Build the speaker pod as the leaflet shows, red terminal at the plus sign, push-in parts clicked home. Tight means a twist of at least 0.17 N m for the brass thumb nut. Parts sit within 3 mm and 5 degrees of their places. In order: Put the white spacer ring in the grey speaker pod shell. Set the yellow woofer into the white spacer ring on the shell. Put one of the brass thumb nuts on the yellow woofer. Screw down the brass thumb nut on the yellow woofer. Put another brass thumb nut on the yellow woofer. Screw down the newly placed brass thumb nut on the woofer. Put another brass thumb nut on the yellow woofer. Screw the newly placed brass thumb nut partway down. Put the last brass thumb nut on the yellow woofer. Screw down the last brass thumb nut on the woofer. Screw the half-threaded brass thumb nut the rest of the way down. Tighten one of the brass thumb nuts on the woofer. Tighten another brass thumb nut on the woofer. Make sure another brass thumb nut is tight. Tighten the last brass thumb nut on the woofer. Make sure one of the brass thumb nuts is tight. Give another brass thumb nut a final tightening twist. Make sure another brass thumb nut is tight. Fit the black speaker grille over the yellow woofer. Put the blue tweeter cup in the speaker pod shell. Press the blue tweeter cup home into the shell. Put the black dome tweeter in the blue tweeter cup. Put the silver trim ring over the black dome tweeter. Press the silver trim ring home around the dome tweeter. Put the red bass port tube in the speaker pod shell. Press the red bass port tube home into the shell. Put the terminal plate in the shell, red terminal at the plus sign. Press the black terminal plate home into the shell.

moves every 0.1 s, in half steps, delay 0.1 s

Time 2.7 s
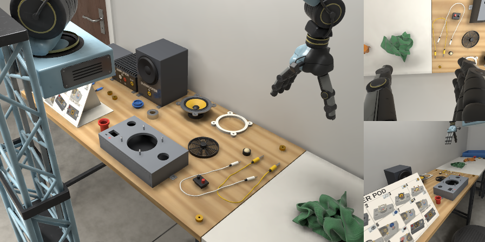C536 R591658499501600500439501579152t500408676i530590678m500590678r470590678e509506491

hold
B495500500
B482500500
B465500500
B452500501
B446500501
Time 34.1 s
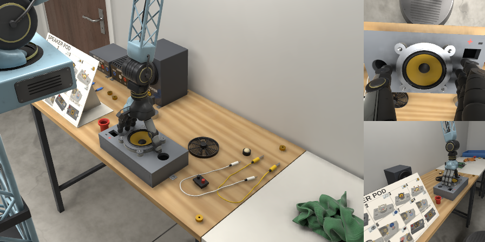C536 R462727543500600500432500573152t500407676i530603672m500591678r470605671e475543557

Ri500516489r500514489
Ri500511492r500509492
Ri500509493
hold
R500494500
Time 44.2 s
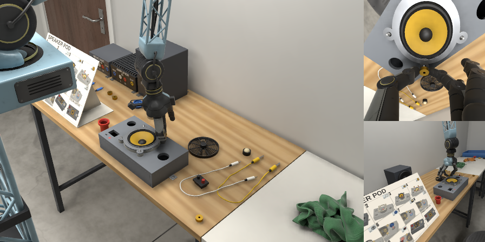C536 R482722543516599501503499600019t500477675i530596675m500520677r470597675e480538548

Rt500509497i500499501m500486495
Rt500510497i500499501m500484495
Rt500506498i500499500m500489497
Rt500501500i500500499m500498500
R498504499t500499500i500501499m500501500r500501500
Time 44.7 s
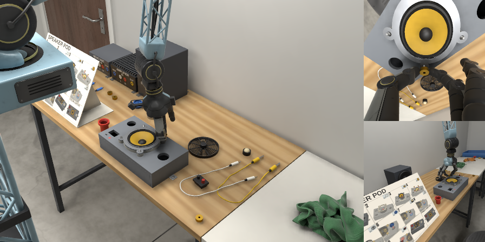C536 R482722543516599501503499600019t500478675i530595676m500520678r470595676e480538548

Rt500499500
R500502500498500504500t500499500i500501500m500501500
R500498500499500511500t500499500
R500496500500500518500t500497500m500502500
R501496498501500521500m500502499
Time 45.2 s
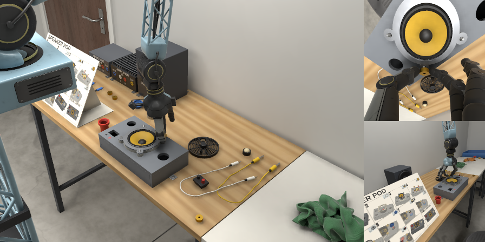C536 R482722543509600500503500600024t500475676i530597675m500523678r470597676e482538546

R500496500499498520500i500502499r500501499
Ri500514492m500502500r500514492
R497498501500500504500t500499500i500519489r500517490
Ri500520488r500516490
Ri500514490r500515489
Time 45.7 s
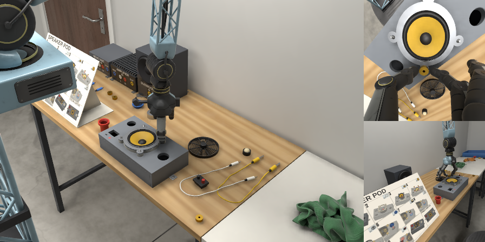C536 R481722543501600500503500600028t500473676i530614666m500525678r470612667e485537541

Rt500499500i500510492r500512491
R487500500r500509493
R469498496
R462496483i500502498
R470496471
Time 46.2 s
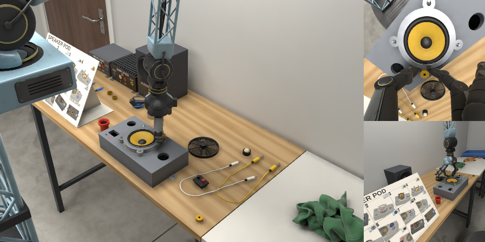C536 R477722541501600500503500600029t500472676i530624658m500525678r470624657e485536541

R502500474
R538506492r500500499
R567510500
R586508494r500501499
R568506512m500491498
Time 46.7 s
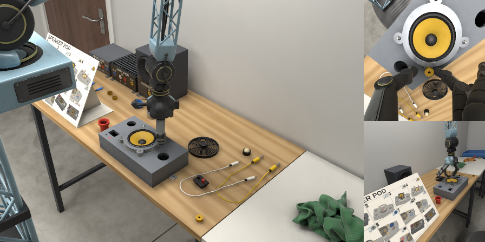C536 R485723539500600500502500600035t500472676i530625657m500530679r470621661e488537537

R535500551r500503497
R484498564500500500500m500498500r500504496
R443496534m500500501
R427494504r500503497
R422490499m500501500
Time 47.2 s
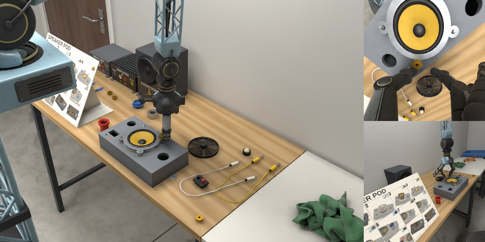C536 R482722545500600500502500600035t500466677i530625657m500525678r470621660e483537543

R439492488t500507499
R469496451t500508499r500503497
R512504439t500503500
R548506466r500503497
R569508496t500499500r500503497
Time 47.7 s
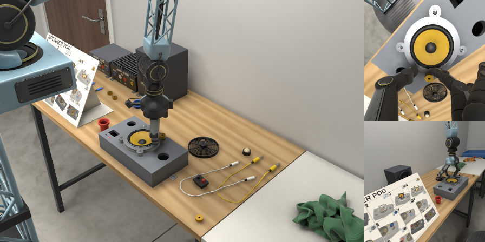C536 R477722538500600500502500600035t500473676i530625657m500531679r470619662e486537539

R583508499m500494499r500503497
R567506513m500490498r500507494
R536502549
R483498561m500499500r500508493
R440496535r500503497
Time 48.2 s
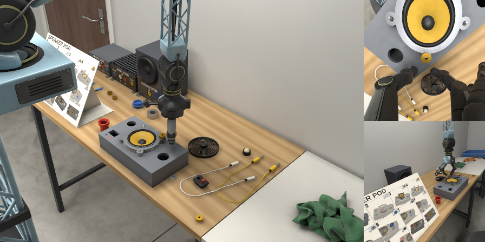C536 R489723546500600500503500600029t500472676i530625657m500524678r470624658e486538541

R425492503
R422490499
R441492488t500507498e498494499
R470496452t500507498
R512502439t500503499
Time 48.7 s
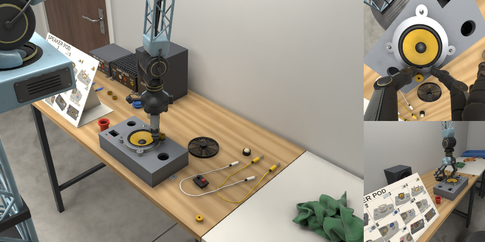C536 R474721543501600500502500600030t500472676i530625657m500525678r470625657e484536543

R547508463t500501500
R567510496
R583508499t500499501
R567504513m500490498
R536500549m500493498
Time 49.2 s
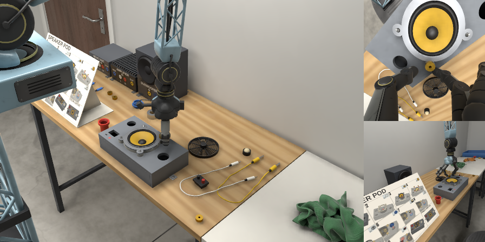C536 R489723539500600500502500600031t500472676i530625657m500527678r470625657e489538536

R485498562m500498500
R445498535m500501500
R427494504
R422490499t500502499
R439490487t500507498
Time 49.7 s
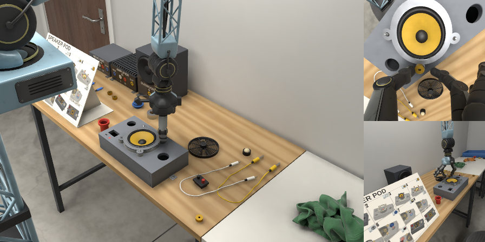C536 R479722545500600500502500600035t500467677i530625657m500525678r470625657e482537545

R469496451t500508498
R512504439t500503499
R547508465
R569508497t500499500
R583508499m500494499
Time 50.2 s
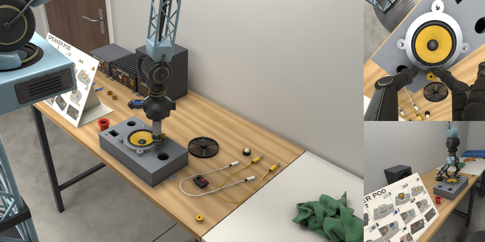C536 R481722539500600500502500600037t500473676i530625657m500534680r470625657e487537538

R567506513m500490498
R536502549m500493498
R485498562m500498500
R442496536m500501500
R427492504
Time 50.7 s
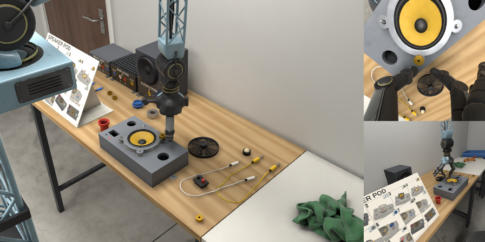C536 R486723547501600500502500600031t500470676i530625657m500524678r470625657e484538543

R422490499
R439492488t500507499
R468496453t500508499e524500465
R512502439t500503499e540504446
R549506464
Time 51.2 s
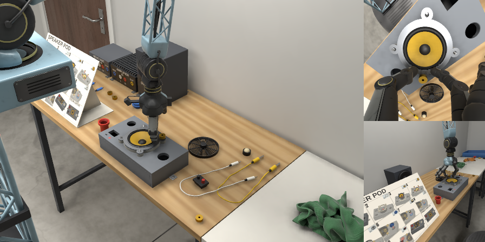C536 R475722539501600500502500600029t500473676i530625657m500526678r470625657e485537540

R570508495t500499500
R583508499
R567506513m500490498
R536502549m500493499
R483498561m500498500
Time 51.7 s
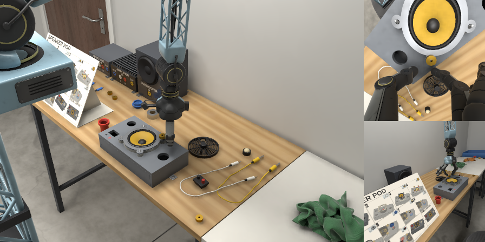C536 R490723542500600500503500600029t500472676i530625657m500525678r470625657e488538538

R442496536
R425494503m500501500
R422490499
R444492501t500507498
R479498483t500507498
